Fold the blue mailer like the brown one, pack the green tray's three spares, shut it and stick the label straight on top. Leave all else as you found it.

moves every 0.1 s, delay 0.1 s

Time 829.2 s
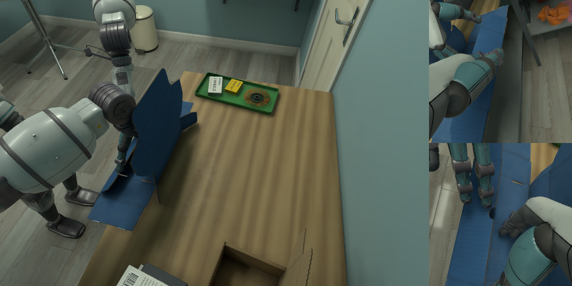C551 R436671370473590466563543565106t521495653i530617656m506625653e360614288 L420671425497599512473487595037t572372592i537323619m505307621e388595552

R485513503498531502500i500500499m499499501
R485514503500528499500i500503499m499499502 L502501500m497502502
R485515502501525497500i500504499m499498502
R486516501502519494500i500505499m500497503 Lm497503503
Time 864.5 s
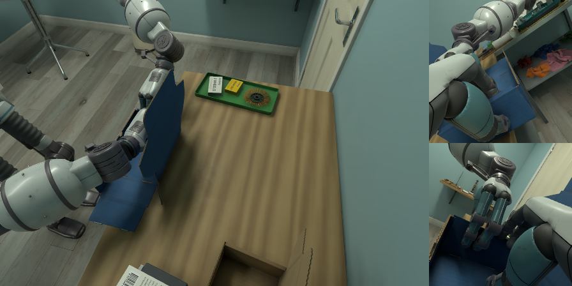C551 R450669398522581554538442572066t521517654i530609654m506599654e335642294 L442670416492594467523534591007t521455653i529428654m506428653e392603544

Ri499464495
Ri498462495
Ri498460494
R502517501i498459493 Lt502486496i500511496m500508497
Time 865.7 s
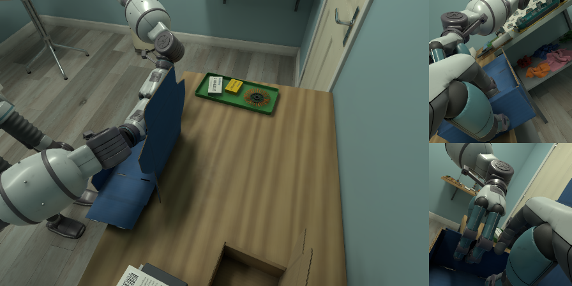C551 R451661400519585550540447575054t521517654i529584653m506599654e341636291 L442670416491594466524535590004t521454652i528430654m506430653e392603545

Ri501515502 L500501502495500501500
L500501501495500502500
L500501501495500502500
L500502501496500501500
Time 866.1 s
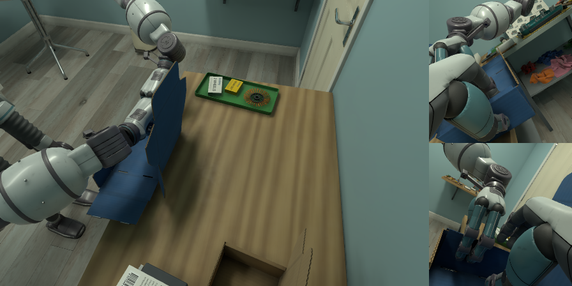C551 R451661401519585550540447575061t521517654i530599655m506599654e341636291 L442670416489591459523542588004t521454652i528430654m506430652e390606545

L500502501497500501500
L500501500497500501500
hold
hold
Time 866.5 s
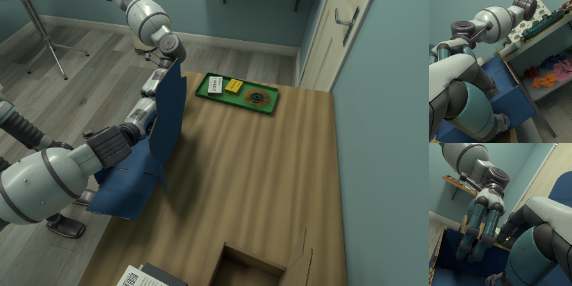C551 R451661401519585550540447575061t521517654i530599655m506599654e341636291 L442670417489589456523545586004t522454652i528430654m506430652e388607545

hold
hold
hold
L498501500
hold
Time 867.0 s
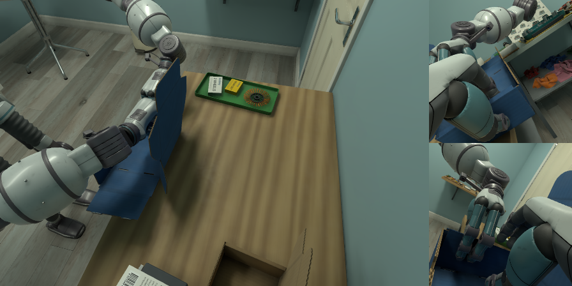C551 R451661401519585550540447575061t521517654i530599655m506599654e341636291 L442670416489589456523545586004t522454652i528430654m506430652e388607545

L498501501
hold
Lt503472488
hold
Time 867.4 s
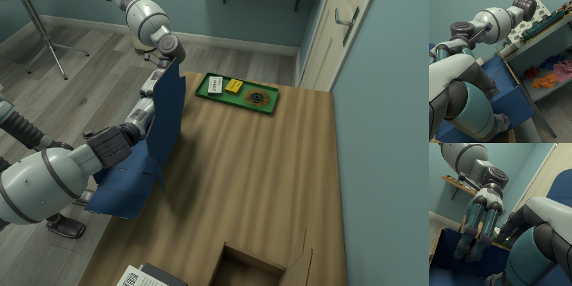C551 R451661401519585550540447575061t521517654i530599655m506599654e341636291 L442670417489589456523545586004t521454652i528430654m506430652e388607545

L500500499501500500500
L500501499503500499500
L500501499505500499500
L500501499506500499500
L500502499506500499500
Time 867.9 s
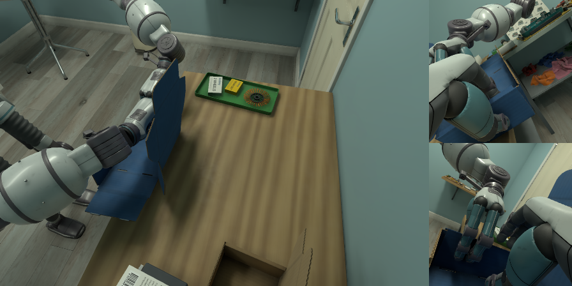C551 R451661401519585550540447575061t521517654i530599655m506599654e341636291 L442670416490591461523540588003t521454652i528430654m506430652e390605545

L499502499506500499500e507490499
L499503499505500499500
L500503500504500499500
hold
